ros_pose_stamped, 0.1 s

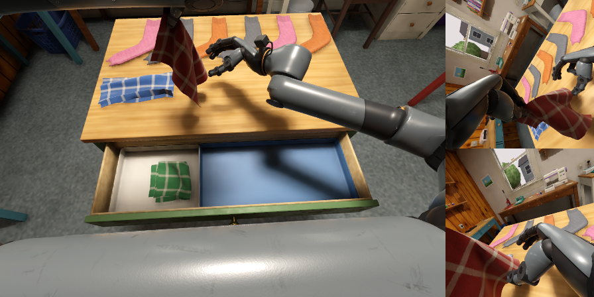R 595 -4 249, 1 89 -46, 100 -1 0, 60, tips 17 9 124, 27 85 125, 6 85 125, -13 40 66. L 545 72 407, 1 42 -91, -100 0 -1, 0, tips 17 -39 124, 24 -52 125, 6 -48 125, -14 -43 56. Base. Head -3 63. Camera 113 -4 658, 45 -3 -89, -6 -100 0
right_pose: {position: {x: 0.5949, y: -0.0043, z: 0.2490}, orientation: {x: -0.606, y: -0.603, z: -0.368, w: 0.364}}
right_gripper: {position: 0.0595}
right_thumb: {thumb_x: 0.0168, thumb_y: 0.0088, thumb_z: 0.1239}
right_index: {index_x: 0.0270, index_y: 0.0846, index_z: 0.1250}
right_middle: {middle_x: 0.0056, middle_y: 0.0851, middle_z: 0.1245}
right_ring: {ring_x: -0.0131, ring_y: 0.0403, ring_z: 0.0663}
left_pose: {position: {x: 0.5452, y: 0.0720, z: 0.4068}, orientation: {x: -0.691, y: 0.690, z: 0.149, w: 0.158}}
left_gripper: {position: 0.0000}
left_thumb: {thumb_x: 0.0167, thumb_y: -0.0387, thumb_z: 0.1244}
left_index: {index_x: 0.0239, index_y: -0.0517, index_z: 0.1253}
left_middle: {middle_x: 0.0056, middle_y: -0.0477, middle_z: 0.1251}
left_ring: {ring_x: -0.0135, ring_y: -0.0425, ring_z: 0.0562}
base: {forward: 0.0000, left: 0.0000, turn_left: 0.000}
head: {pan: -0.059, tilt: 1.098}

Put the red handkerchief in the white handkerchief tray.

right_pose: {position: {x: 0.5943, y: -0.0004, z: 0.2473}, orientation: {x: -0.606, y: -0.603, z: -0.369, w: 0.364}}
right_thumb: {thumb_x: 0.0170, thumb_y: 0.0087, thumb_z: 0.1239}
right_index: {index_x: 0.0269, index_y: 0.0844, index_z: 0.1250}
right_middle: {middle_x: 0.0056, middle_y: 0.0848, middle_z: 0.1246}
right_ring: {ring_x: -0.0133, ring_y: 0.0407, ring_z: 0.0662}
left_pose: {position: {x: 0.5451, y: 0.0720, z: 0.4068}, orientation: {x: -0.691, y: 0.690, z: 0.149, w: 0.158}}
left_thumb: {thumb_x: 0.0195, thumb_y: -0.0662, thumb_z: 0.1128}
left_index: {index_x: 0.0229, index_y: -0.0370, index_z: 0.1194}
left_middle: {middle_x: 0.0056, middle_y: -0.0356, middle_z: 0.1179}
left_ring: {ring_x: -0.0134, ring_y: -0.0421, ring_z: 0.0562}
